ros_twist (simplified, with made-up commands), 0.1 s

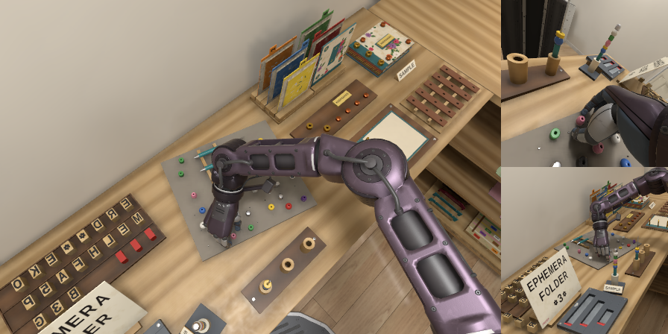R 437 25 19, -16 -14 -98, -66 75 0, 15, tips 13 20 105, 13 58 106, 5 36 63, -8 34 56, -18 32 50. Camera 269 70 737, 39 -18 -90, -37 -93 3

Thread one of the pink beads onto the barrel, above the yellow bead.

twist: {linear: {x: 0.000, y: 0.000, z: 0.000}, angular: {x: 0.00, y: 0.00, z: 0.00}}
gripper: {position: 0.012}
thumb: {thumb_x: 0.001, thumb_y: 0.035, thumb_z: 0.004}
index: {index_x: 0.000, index_y: -0.030, index_z: 0.000}
middle: {middle_x: 0.000, middle_y: 0.000, middle_z: 0.000}
ring: {ring_x: 0.000, ring_y: 0.000, ring_z: 0.000}
little: {little_x: 0.000, little_y: 0.000, little_z: 0.000}
